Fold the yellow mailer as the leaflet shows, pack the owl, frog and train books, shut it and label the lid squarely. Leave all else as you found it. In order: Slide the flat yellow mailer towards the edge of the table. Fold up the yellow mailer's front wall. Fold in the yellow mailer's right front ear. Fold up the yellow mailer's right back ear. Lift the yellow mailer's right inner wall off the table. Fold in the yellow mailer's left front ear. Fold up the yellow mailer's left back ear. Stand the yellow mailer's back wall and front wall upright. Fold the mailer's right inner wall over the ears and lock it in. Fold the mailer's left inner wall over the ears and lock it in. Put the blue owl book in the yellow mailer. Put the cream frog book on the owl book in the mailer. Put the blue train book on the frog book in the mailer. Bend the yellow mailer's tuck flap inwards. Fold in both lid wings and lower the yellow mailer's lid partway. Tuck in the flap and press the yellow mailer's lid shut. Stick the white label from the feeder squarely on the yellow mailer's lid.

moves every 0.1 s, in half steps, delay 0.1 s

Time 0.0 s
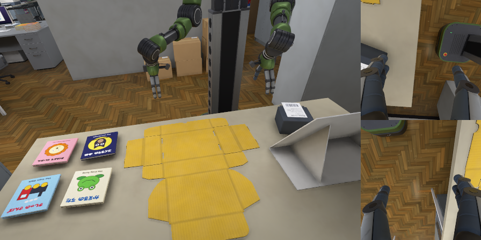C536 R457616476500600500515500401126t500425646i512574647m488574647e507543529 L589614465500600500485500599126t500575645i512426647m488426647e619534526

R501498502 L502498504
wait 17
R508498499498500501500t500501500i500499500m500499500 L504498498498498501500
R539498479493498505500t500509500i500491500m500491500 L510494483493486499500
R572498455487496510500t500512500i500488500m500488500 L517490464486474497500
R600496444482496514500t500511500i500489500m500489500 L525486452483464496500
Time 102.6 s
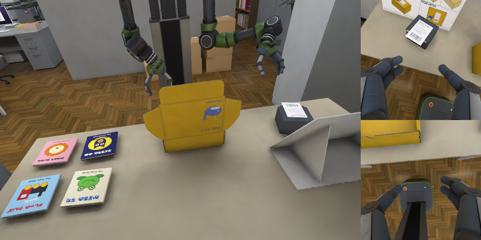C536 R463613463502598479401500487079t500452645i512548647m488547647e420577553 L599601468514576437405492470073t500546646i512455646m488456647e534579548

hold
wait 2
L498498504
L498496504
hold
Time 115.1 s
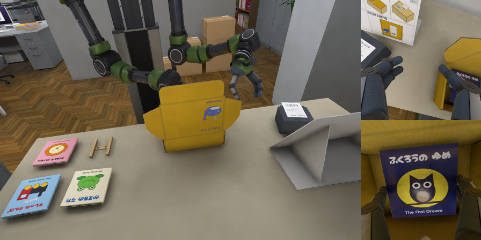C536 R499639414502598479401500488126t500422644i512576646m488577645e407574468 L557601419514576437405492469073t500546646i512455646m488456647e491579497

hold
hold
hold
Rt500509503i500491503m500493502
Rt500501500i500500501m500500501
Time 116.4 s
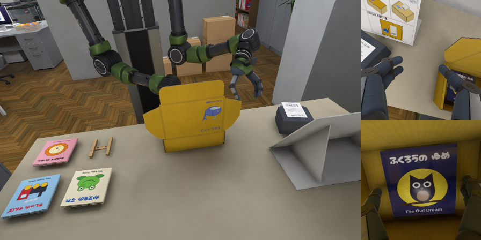C536 R499642414502598479401500488126t500411636i512588638m488588637e407574468 L557601419514576437405492469073t500546646i512455646m488456647e491579497

Rt500499499
Rm500501500
R498478502
R500442504
R499408510498500500500
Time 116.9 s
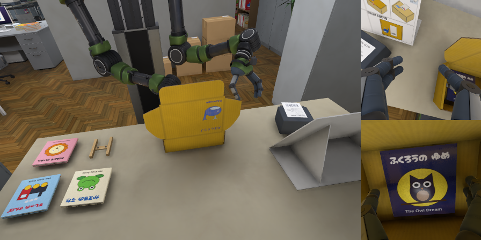C536 R499640414503598479401500488126t500409635i512590636m488590636e407574469 L557601419514576437405492469073t500546646i512455646m488456647e491579497

R496390520494500499500
R479394524492500499500
R451408524492500499500
R419434518494500499500
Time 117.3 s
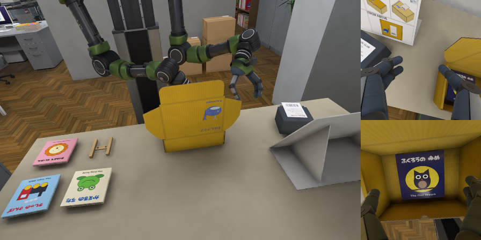C536 R497621417503597476401500488126t500409635i512590636m488590637e402576472 L558601419514576437405492469073t500546646i512455646m488456647e491579497

R390464507
R375486499500502502500
R370496496504502502500
R370498496
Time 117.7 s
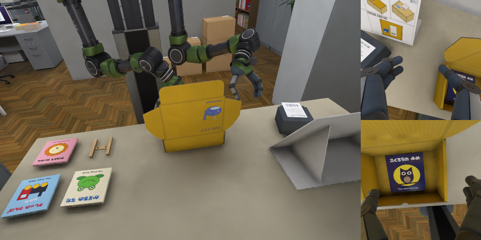C536 R478615418503597474401500488126t500409635i512590636m488590637e388578480 L557601419514576437405492469073t500546646i512455646m488456647e491579497

R371498496
R371500496504502500500
R372498494
R370498494504502502500
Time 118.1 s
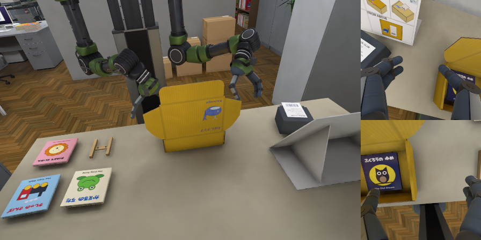C536 R455615417503597477401501489126t500409635i512590636m488590637e376578491 L557601419514576437405492469073t500546646i512455646m488456647e491579497

R370498492
R375500481502500502500
R382502463502502502500
R395502439
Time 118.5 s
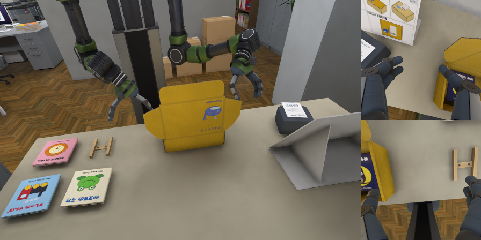C536 R434614415503597478401501489126t500409635i512590636m488590637e374577499 L557601419514576437405492469073t500546646i512455646m488456647e491579497

R414504415502502502500
R434504393
R450506381502502502500
R461504376
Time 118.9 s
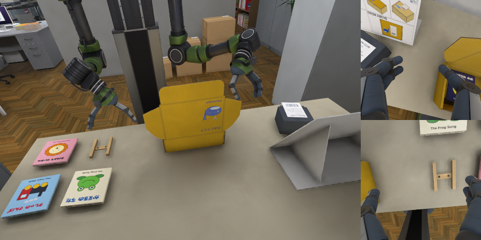C536 R418615401503598479400501490126t500409635i512590636m488590637e381578494 L557601419514576437405492469073t500546646i512455646m488456647e491579497

R465504377
R467504377498502500500
R467504377498502500500
R467506377
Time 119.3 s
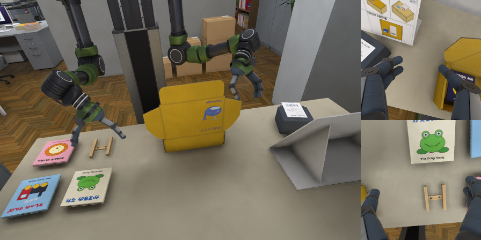C536 R411617376502598480400500491126t500409635i512590636m488590637e384577467 L557601418514576437405492469073t500546646i512455646m488456647e491579497

R468508379500502502500
R472524398
R479550425498502500500
R487558458498502500500
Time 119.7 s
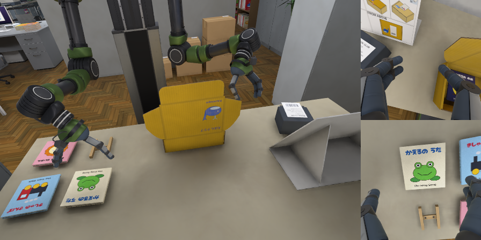C536 R405620355502598480400500492126t500409635i512590636m488590637e384572449 L557601418514576437405492469073t500546646i512455646m488456647e491579497

R494538485
R498514498
hold
hold
